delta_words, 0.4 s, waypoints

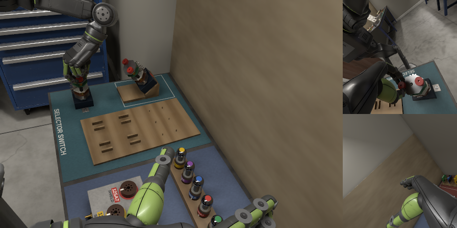R 65 248 162, 56 14 82, 83 -6 -55, 96, tips 15 -12 123, 21 106 124, 4 106 125, -13 107 122, -28 104 102. L -255 558 735, 0 100 0, 78 0 63, 14, tips 14 -32 124, 24 -61 125, 7 -62 125, -10 -43 56, -22 -42 51. Base. Camera 684, 6 69 72, 100 -9 0

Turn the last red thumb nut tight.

R right 1 tipaway 0 L up 2 ccw 8 open 2t500502500i500498500m500498500r500500500l501502502 B500500500
